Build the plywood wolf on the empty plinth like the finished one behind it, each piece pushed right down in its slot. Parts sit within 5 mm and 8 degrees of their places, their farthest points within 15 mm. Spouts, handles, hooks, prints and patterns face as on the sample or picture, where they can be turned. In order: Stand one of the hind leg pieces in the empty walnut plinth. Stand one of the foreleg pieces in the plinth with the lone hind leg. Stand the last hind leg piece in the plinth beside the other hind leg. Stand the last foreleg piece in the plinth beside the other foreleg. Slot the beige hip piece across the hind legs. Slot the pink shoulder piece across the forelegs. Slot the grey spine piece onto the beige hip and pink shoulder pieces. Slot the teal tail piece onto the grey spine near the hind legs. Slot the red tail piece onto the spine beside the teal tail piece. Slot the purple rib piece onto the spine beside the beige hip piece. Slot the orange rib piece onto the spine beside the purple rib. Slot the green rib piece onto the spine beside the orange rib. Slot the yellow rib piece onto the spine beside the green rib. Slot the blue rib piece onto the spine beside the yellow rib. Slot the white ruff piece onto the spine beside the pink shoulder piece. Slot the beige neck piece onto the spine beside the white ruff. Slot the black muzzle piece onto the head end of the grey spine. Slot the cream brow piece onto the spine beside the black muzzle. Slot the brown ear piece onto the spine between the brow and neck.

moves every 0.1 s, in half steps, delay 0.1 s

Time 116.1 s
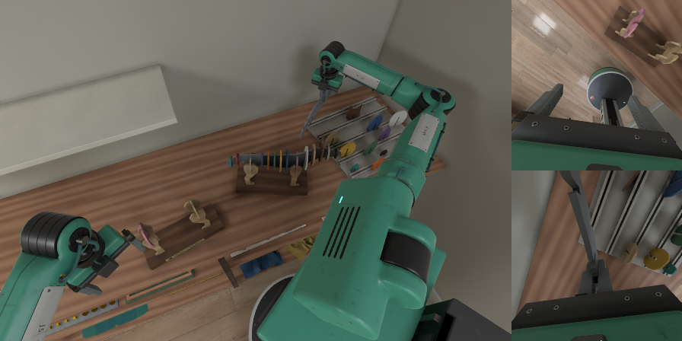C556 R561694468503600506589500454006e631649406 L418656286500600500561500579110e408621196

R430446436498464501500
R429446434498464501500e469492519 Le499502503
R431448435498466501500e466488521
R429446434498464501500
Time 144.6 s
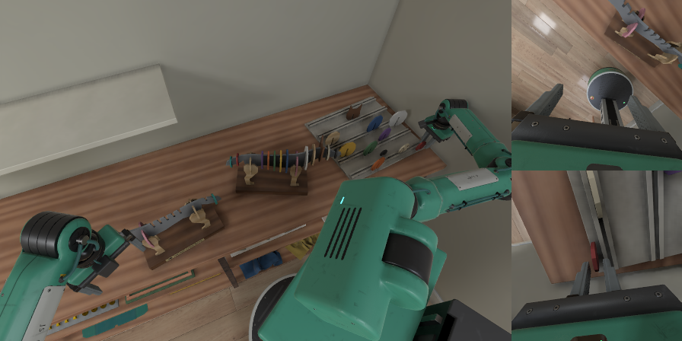C556 R680739442499600500463499593022e671665350 L418656286500600500561500579110e407621196

R501496497502500499478
hold
hold
hold
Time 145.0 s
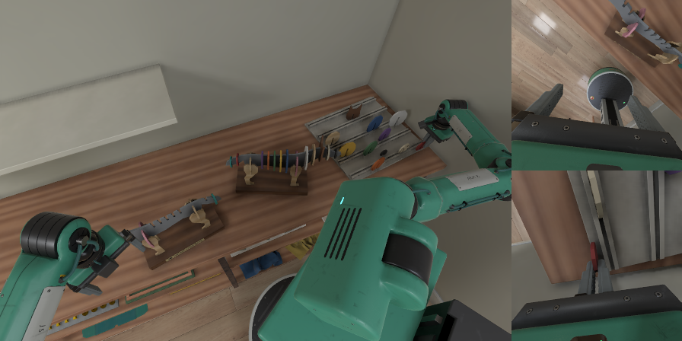C556 R681739441499600501463499593005e671665350 L418656286500600500561500579110e407621196

hold
hold
R500478500
R496454502
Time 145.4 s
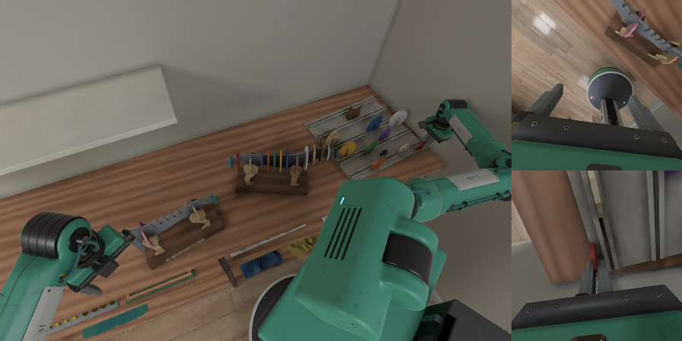C556 R681738442499600501463499593005e671664350 L418656286500600500561500579110e407621196

R488432511500496500500
R475420525500492500500e497476520
R455428547500486500500e489482542
R440448561499480498500e481486558
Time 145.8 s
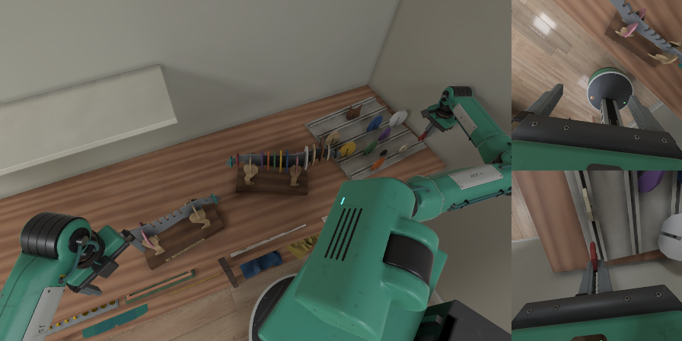C556 R676724446499600501459499591005e671660352 L418656286500600500561500579110e407621196

R427470568499476498500
R419484565502476499500
R408490549501476502500e474496554
R398492529499474503500e478500543
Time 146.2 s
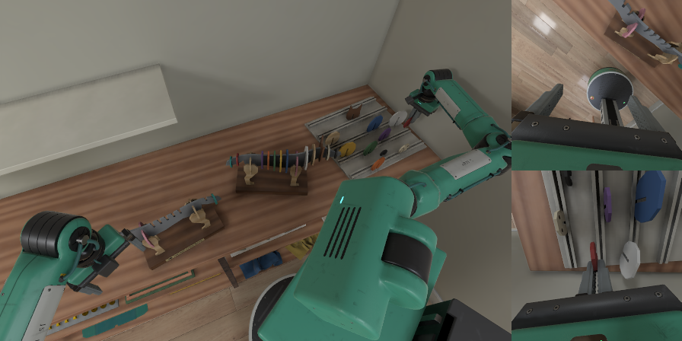C556 R660719461500600501444499583005e666657365 L418656286500600500561500579110e407621196

R391492513497474504500e481502533
R391494499497476506500
R391496487495478507500
R390496481494480506500
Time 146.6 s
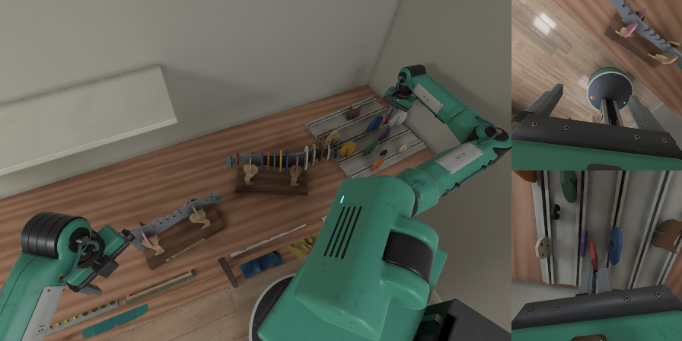C556 R636718463497600498429499571005e662657373 L418656286500600500561500579110e407621196

R390494477494480506500e485500524
R393494473494480506500e483502527
R395492468492480506500e481500528
R394492466492482506500e479496529
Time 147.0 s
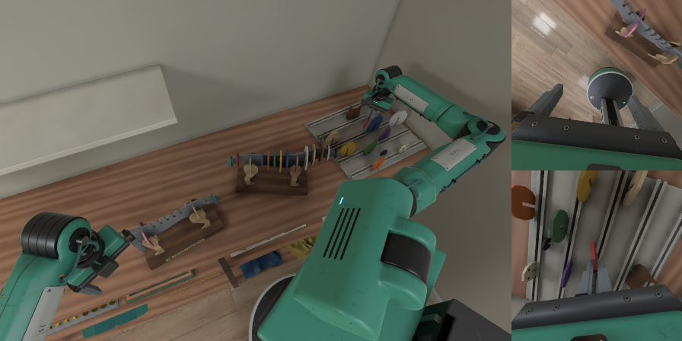C556 R612717458494600493419500559005e659656378 L418656286500600500561500579110e407622196

R395492468494482506500e474492536
R395490472496480505500e468492542
R393488473496478502500e464496544
R394484475498478501500
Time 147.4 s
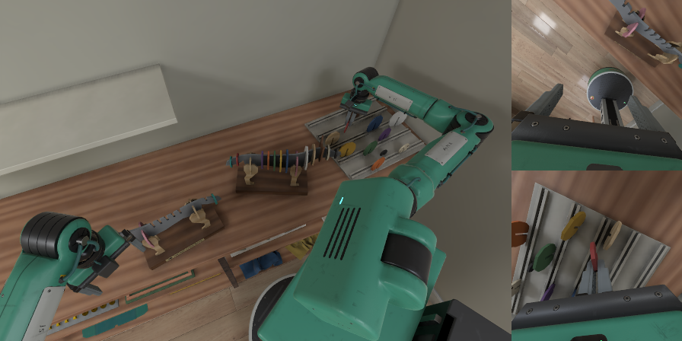C556 R589715452493599488411499547005e654655386 L418656286500600500561500579110e407621196

R395484477498478501500
R396482478500480500500
R395480481503478501500
R396478483503478501500
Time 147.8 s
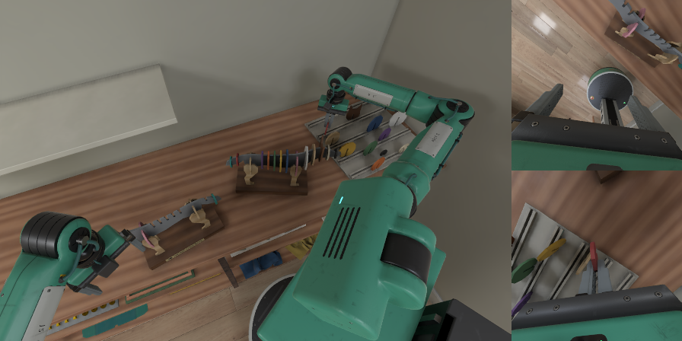C556 R566712448495599486405500531005e644653396 L418656286500600500561500579110e407621196

R395476486503478501500
R395474486504478500500
R396472487506476499500
R394472488506476499500
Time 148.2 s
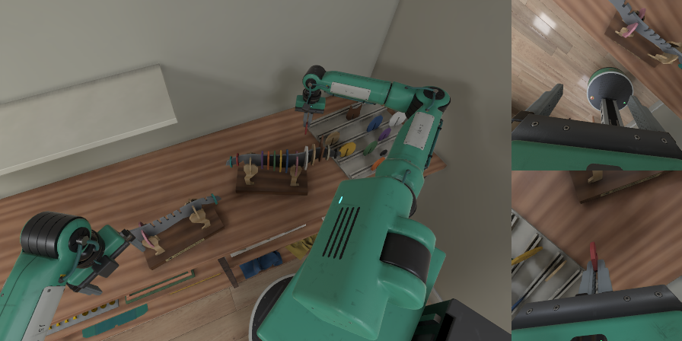C556 R542707445498599489401500515005e629650407 L418656286500600500561500579110e407621196

R396470492507476501500e415478541
R397468494510476502500e411472536
R396468492510476502500
R397468489510476502500
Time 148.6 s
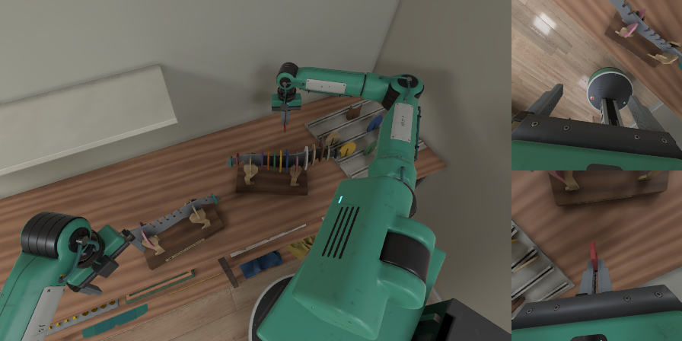C556 R519701443500600494400499496005e611645417 L418656286500600500561500579110e408621196

R397468485510476502500
R398468479508478502500
R401468471508478502500
R402468464508478502500e411478507
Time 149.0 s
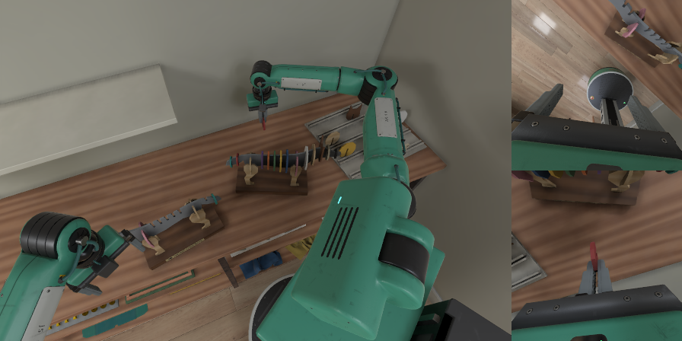C556 R497695440499600500402499479005e591641421 L418656286500600500561500579110e408621196

R406468455506480503500e411476502
R409470444505480502500e415478498
R418474435504482503500e420482495
R425474427503484501500
